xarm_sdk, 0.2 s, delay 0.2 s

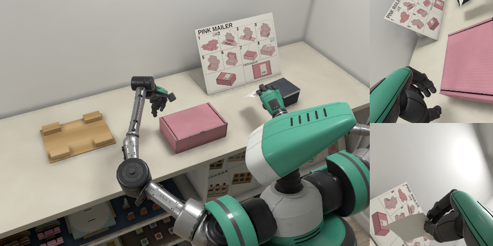R 620 -260 956, 89 -31 -32, 42 30 86, 0, tips 15 40 124, 21 52 125, 4 52 125, -13 48 122, -28 50 109. L 705 150 942, 8 7 -99, -62 78 1, 26, tips 15 -27 124, 21 -67 125, 4 -67 125, -13 -68 122, -27 -70 109. Base. Camera -356 577 1890, 67 -34 -66, -44 -90 2
right.set_servo_cartesian([619.9, -259.9, 955.8, 110.7, 23.4, 79.6])
right.set_gripper_position(0)
right.move_thumb(15.4, 39.8, 124.0)
right.move_index(20.6, 52.1, 125.4)
right.move_middle(3.9, 52.4, 124.8)
right.move_ring(-12.6, 47.6, 122.0)
right.move_little(-27.8, 49.6, 109.3)
left.set_servo_cartesian([705.1, 150.2, 942.3, 179.6, 6.1, -141.6])
left.set_gripper_position(226)
left.move_thumb(15.2, -26.5, 124.3)
left.move_index(21.1, -67.1, 125.2)
left.move_middle(4.2, -67.1, 125.0)
left.move_ring(-12.9, -67.9, 121.5)
left.move_little(-27.2, -70.5, 109.4)
base.move(0.0, 0.0, 0.0)

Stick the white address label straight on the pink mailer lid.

right.set_servo_cartesian([624.6, -162.2, 958.0, 109.4, 23.2, 76.8])
right.move_thumb(15.4, 45.6, 122.1)
right.move_index(20.3, 48.0, 124.3)
right.move_middle(4.0, 50.0, 124.1)
right.move_ring(-12.5, 48.1, 121.8)
right.move_little(-27.8, 48.6, 109.3)
left.set_servo_cartesian([705.1, 150.3, 942.1, 179.7, 6.1, -141.6])
left.set_gripper_position(231)
left.move_thumb(15.4, -26.2, 124.4)
left.move_index(21.1, -66.7, 125.3)
left.move_middle(3.9, -67.6, 125.4)
left.move_ring(-12.9, -67.9, 121.6)
left.move_little(-27.2, -70.3, 109.3)
